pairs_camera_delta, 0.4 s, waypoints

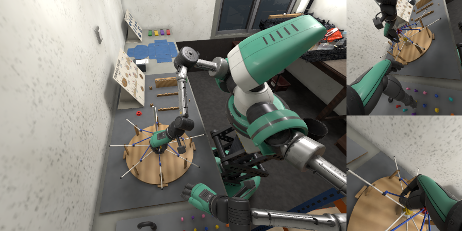R -69 172 771, -5 65 76, -100 2 -8, 0, tips 16 38 125, 16 53 126, 7 44 68, -10 41 60, -21 40 55. L 104 312 595, 2 69 72, 68 52 -52, 96, tips 15 12 123, 21 -106 124, 4 -106 125, -12 -107 122, -28 -104 102. Base. Camera 826, -2 -69 -73

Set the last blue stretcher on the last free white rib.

R: position x=-1 y=+5 z=+7 rotation rx=-2.0 ry=+0.4 rz=+0.2 thumb thumb_x=+1 thumb_y=+6 thumb_z=-2 index index_x=+1 index_y=-7 index_z=-2 middle middle_x=+0 middle_y=+0 middle_z=+1 ring ring_x=+0 ring_y=-1 ring_z=+1 little little_x=+0 little_y=+0 little_z=+0 | L: position x=+0 y=+0 z=+0 rotation rx=+0.0 ry=-0.8 rz=-0.2 | base forward=+0 left=+0 turn_left=+0.0
